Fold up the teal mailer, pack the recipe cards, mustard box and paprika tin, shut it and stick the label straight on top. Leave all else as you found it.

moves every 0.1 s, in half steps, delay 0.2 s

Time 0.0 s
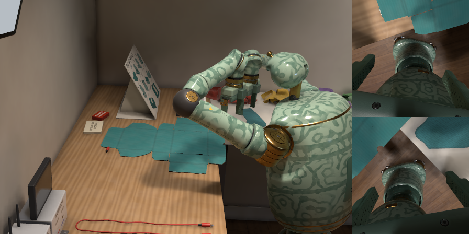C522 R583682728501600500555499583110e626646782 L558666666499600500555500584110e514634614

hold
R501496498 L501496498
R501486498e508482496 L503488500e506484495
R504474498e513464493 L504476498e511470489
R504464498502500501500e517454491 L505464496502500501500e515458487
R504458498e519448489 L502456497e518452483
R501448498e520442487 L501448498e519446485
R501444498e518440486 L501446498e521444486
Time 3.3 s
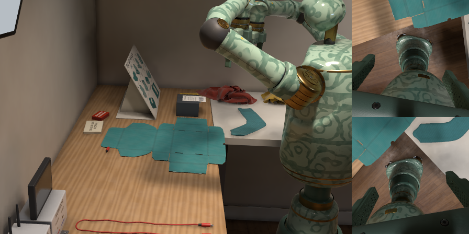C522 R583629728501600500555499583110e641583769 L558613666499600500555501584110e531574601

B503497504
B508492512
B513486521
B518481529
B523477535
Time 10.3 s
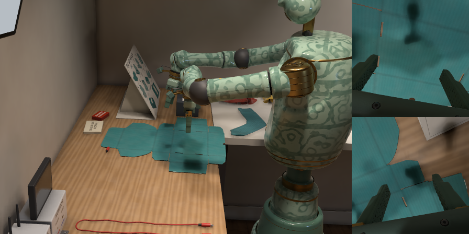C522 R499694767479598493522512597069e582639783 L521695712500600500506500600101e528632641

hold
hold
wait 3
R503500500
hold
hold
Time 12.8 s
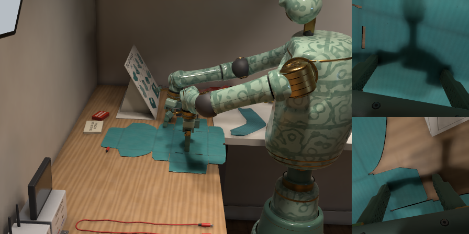C522 R498717766479598494521510597069e579648773 L520716713500600502506498600101e533645644

R498502470
R497500480
R497496488
R497486488
R497478488
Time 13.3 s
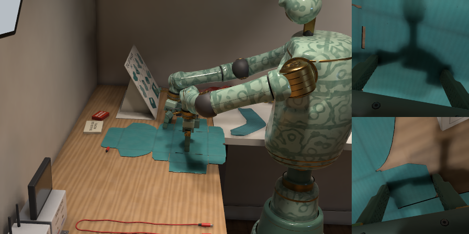C522 R498717762479598494522510597070e579649773 L520716713500600502506498600101e533645643

R498474486
R498476483
R497476480493498500500
R497476478487498500500
R496468469476496502500
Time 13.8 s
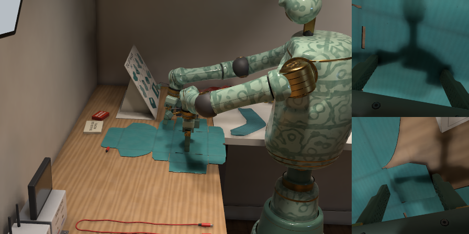C522 R498711761479598494522510597070e580647775 L520716713500600502506498600101e533645643

R497458458466492504500e510494523
R499462449464486508500
R500476444465482509500
R500492437470480510500
R500510432479480511500
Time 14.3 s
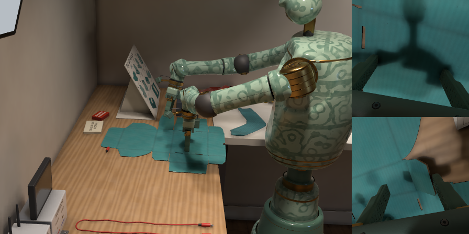C522 R498700755477594474514530594070e582645780 L520716713500600502506498600101e533645643

R499532429489482511500
R498552430497484508500
R496572444512494501503
R489566451523502500500
R495552464526506500500
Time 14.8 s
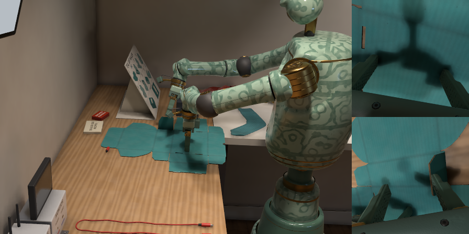C522 R499702739474590464497537593069e582651775 L520716713500600502506498600101e533645643

R497552475520506500500
R496538489513504500500
R497512500
R498488519503500500500
R499470534506502499495
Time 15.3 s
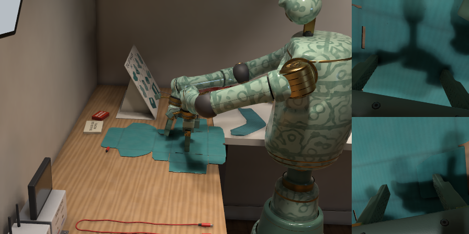C522 R497714732473595482501519598070e579652767 L520716713500600502506498600101e533645644

R499458544507502500500
R499460547508502499493
R497476553512504494500
R494496556516504489482
R492508559518504486500
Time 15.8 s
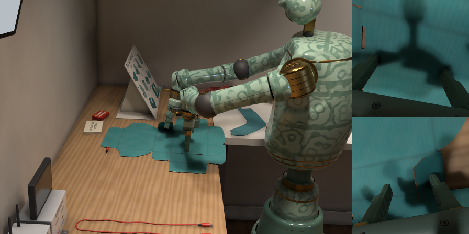C522 R498705741474596488503513599061e579648773 L520716713500600502506498600101e533645644

R492514557518504486460
R495514536512502491460
R496512515504500498487
R498510506
hold
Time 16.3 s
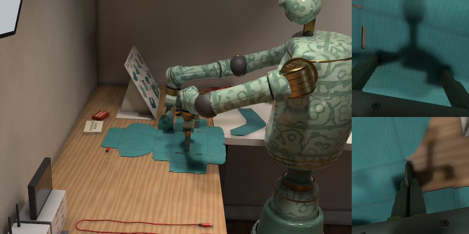C522 R497707753482598501506500600002e576645770 L520716713500600502506498600101e533645644

hold
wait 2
R499506502 L501502498
R503502500 L503484500
R515500504501502498500 L510482503
R526500505 L519488505
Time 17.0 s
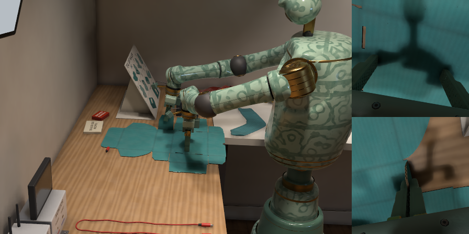C522 R497707753482598501506500600002e576645771 L520715713500600501506499600101e532645643

R531500506500500500500 L526498505
R526500505 L528500506
R520500503500496500500 L526500505500498500500
R516500499500494500500 L525500504500494500500
R509500495500492500500 L519500502500492500500
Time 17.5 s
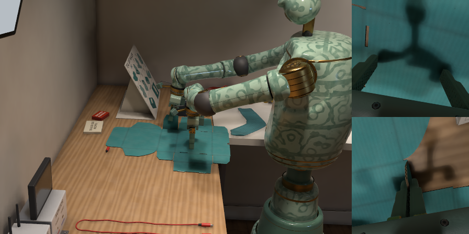C522 R503707754482598501506500600002e581647777 L526714715500600500505500600101e532644644

R505500491500490500500 L517500501500492500500
R501500488500490500500 L512500497500490500500
R499500484500490500500 L511500496500490500500
R497500480500490500500 L510498490500490500500
R497500475498490499500 L512498484500490500500
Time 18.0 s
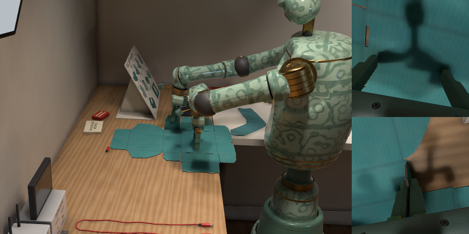C522 R504707752482598500498500600002e581647777 L530714715500600500497500600101e532644644

R498500466498490499500 L510500475500492500500
R500500457500492500500 L508502466500494500500
R505500448 L508500453500494500500
R505500441500498500500e487498477 L509500446
R505500438 L506500439
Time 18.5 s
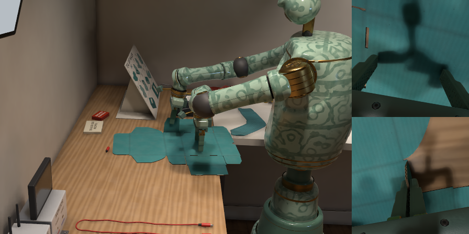C522 R503707743483598498491500600002e579648773 L533714707500600500490500599101e530644637

R504500435 L504500435
R505500438500502500500 L503500434498502499500
R506500439 L502500436498504499500
R505500441500504500500 L500500437500504500500
R504500442 L500500442500504500500
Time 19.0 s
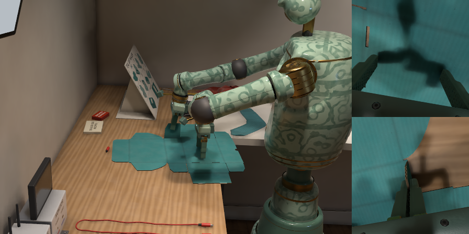C522 R505707726483598499492500600002e575648765 L533714690500600500491500600101e529643621

R503500450 L499500449
R502500458498502499500 L499500459
R500500470 L500500467498502499500
R501500478 L500498477
R501500488500500500500 L500498487
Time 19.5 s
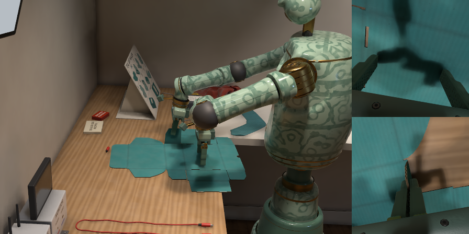C522 R505707714483599499494500600002e573648757 L533714678500600500493500600101e530641608

hold
L500500500
hold
hold
R499500504 L498500503 B499500501
R497500510500502500500 L497500508500502500500 B498500504
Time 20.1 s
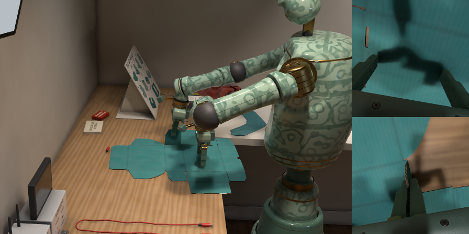C522 R505707713483599499494500600002e572648756 L533714676500600500494500600101e530641607

R497500518500504500500 L493500512 B496500507
R496500522500504500500 L489498517502504501500 B494500510
R492500527500506500500 L486498522502506501500 B493499512
R491500531500506500500 L483500525500506500500 B491499514
R492500537500508500500 L482500529500506500500 B490499517
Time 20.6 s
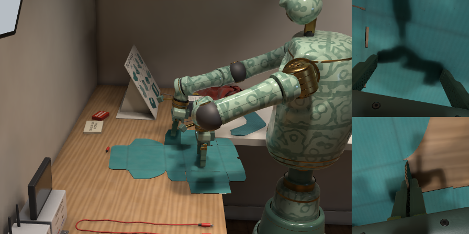C522 R505707713483598499494500600002e573648756 L533714677500600500494500600101e534641607

R490500543502508501500 L480500533500508500500 B489500519
R489500544503508500500 L479498537500508500500 B488500520
R486500547500508500500 L475500539500508500500 B487499521
R488500549500510500500 L477500540500510500500 B487499523
R488500551500510500500 L475498542500510500500 B486499524
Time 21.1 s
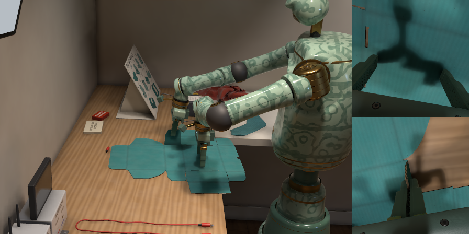C522 R505707713483598499494500600002e574647755 L533714677500600500494500600101e543642608

R487500550500510500500 L474498540502510501500 B486499524
R487500550500510500500 L474500540502510501500 B486499524
R487500550500510500500 L475500542500508500500 B486499523
R488500549500508500500 L477500540500508500500 B487499522
R489500547500508500500 L476498537499508502500 B488499521
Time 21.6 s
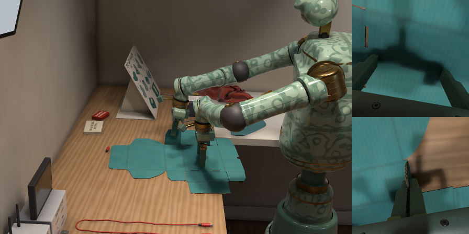C522 R505707713483598499495500600002e575646753 L533714677501600500494500600101e555643611

R490500543501508498500 L478500536499508502500 B488500520
R489500540501508498500 L480500533502508501500 B489500519
R492500534500508500500 L482500527502508501500 B490500517
R492500530500506500500 L484498523 B491499514
R493500525500504500500 L489498521500504500500 B493499512
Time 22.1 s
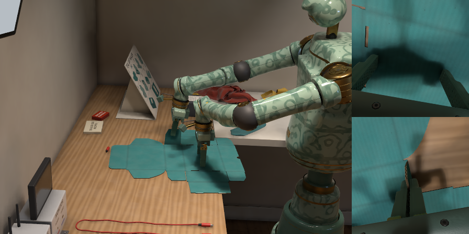C522 R505707713483599499495500600002e576645751 L532714677500600500494500600101e565643615

R495500519500504500500 L491498515500504500500 B495500509
R496500512 L493500510 B496500506
R498500506 B498500504
L500500503
hold
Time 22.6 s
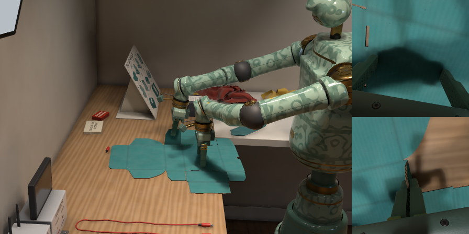C522 R505707713483598499495500600002e577645750 L533714677500600500493500600101e570643617

hold
hold
L503508500
L503518500
R503498500 L503524500
R512496501500500500523 L501522498500502500500
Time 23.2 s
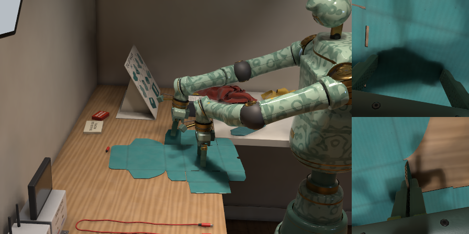C522 R505707713483598499494500600002e577645750 L533715677500600500493500600101e570644617

R545486504 L501524498
R581476509500498500510
R594478512502480501500
R594484509505460504508
R592488508508442506500
